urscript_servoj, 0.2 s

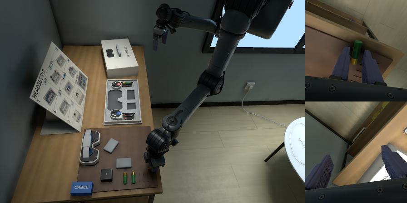R joints 19 -7 -37 86 21 -107 17, 463 11 200, 0 0 -100, 0 100 0, 94. L joints 0 -1 83 85 0 -85 -31, 84 624 35, 0 0 -100, -79 61 0, 26. Torso joints 586. Base. Camera -76 994 882, 33 -60 -73, -83 -55 8
servoj([0.3269, -0.1238, -0.6469, 1.5078, 0.3590, -1.8599, 0.3051]) # right
rq_move(0) # right
servoj([-0.0041, -0.0171, 1.4516, 1.4914, -0.0024, -1.4782, -0.5352]) # left
rq_move(184) # left
set_torso([0.586])
set_base([0.000, 0.000, 0.0000])

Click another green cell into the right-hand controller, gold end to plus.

servoj([-0.0038, -0.0110, 1.4502, 1.4540, -0.0032, -1.4461, -0.5351]) # left
rq_move(255) # left
set_base([0.000, 0.000, 0.0001])
